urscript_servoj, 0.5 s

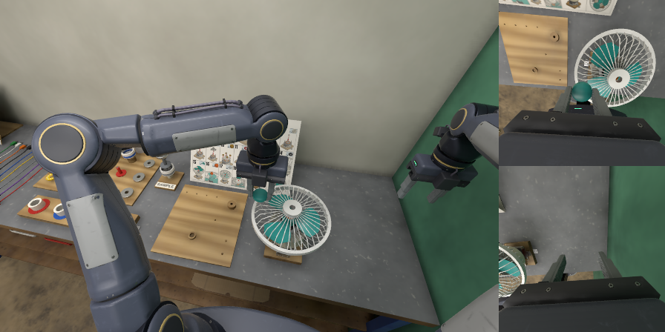R joints -13 21 -29 81 -10 76 -11, 476 -346 252, 0 0 -100, -1 -100 0, 62. L joints 13 38 68 95 -45 91 64, 397 55 262, -1 1 -100, -1 -100 -1, 38. Torso joints 516. Base. Camera 53 15 712, 69 14 -71, 19 -98 0
servoj([-0.2336, 0.3666, -0.5137, 1.4122, -0.1666, 1.3219, -0.1973]) # right
rq_move(111) # right
servoj([0.2210, 0.6604, 1.1920, 1.6628, -0.7913, 1.5915, 1.1159]) # left
rq_move(167) # left
set_torso([0.516])
set_base([0.000, 0.000, 0.0000])

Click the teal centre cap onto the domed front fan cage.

servoj([-0.2333, 0.3663, -0.5136, 1.4132, -0.1661, 1.3220, -0.1977]) # right
servoj([-0.0557, 0.8559, 1.0690, 1.5196, -0.8855, 1.5677, 1.2515]) # left
rq_move(189) # left
set_base([0.000, 0.000, 0.0001])
